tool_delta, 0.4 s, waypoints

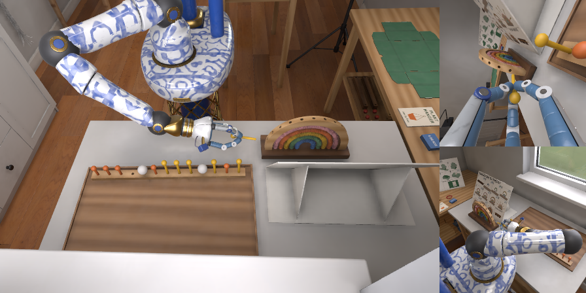R 25 736 579, 96 29 -1, -28 93 24, 2, tips 0 -7 146, 9 5 146, -9 6 146. Base. Camera 836, -4 81 59, 100 4 0

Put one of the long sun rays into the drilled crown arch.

R500501514503502501498t500506497i490495495m510494494 B500500500
